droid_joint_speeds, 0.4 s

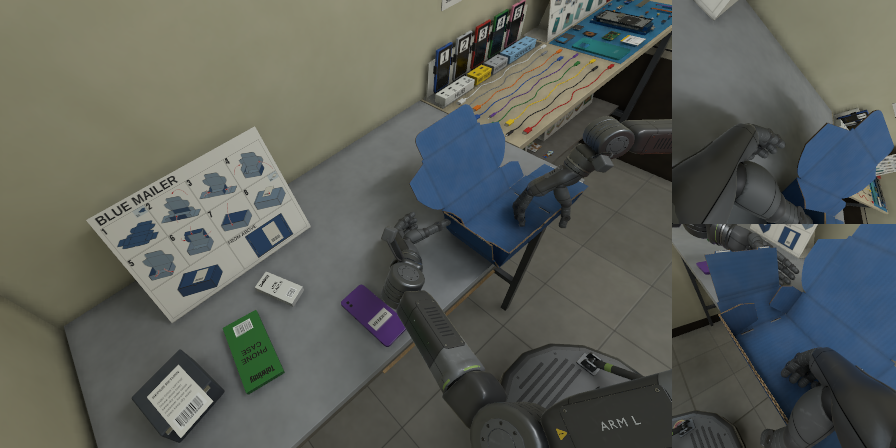R joints 32 38 -52 107 58 -62 27, 378 -63 832, -34 27 -90, 83 53 -16, 69, tips 15 5 124, 21 89 125, 4 89 125, -12 90 122, -27 90 109. L joints 28 39 -36 76 112 -37 35, 542 158 886, 4 -100 -9, -88 -8 47, 90, tips 16 6 125, 21 -99 125, 4 -99 125, -13 -100 121, -27 -100 105. Torso joints 339. Base. Camera 177 598 1575, 57 -31 -76, -62 -78 -14

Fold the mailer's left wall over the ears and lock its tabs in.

[0.00, 0.00, 0.00, 0.00, 0.00, 0.00, 0.00, 0.29, 0.000, 0.000, 0.000, 0.000, 0.000, 0.000, 0.000, 0.000, 0.000, 0.000, 0.000, 0.000, 0.000, 0.000, 0.000, 0.25, -0.26, -0.08, -0.36, 0.04, -0.44, -0.23, 0.07, 0.000, 0.000, 0.000, 0.000, 0.000, 0.000, 0.000, 0.000, 0.000, 0.000, 0.000, 0.000, 0.000, 0.000, 0.000, 0.000, 0.000, 0.000, 0.000]
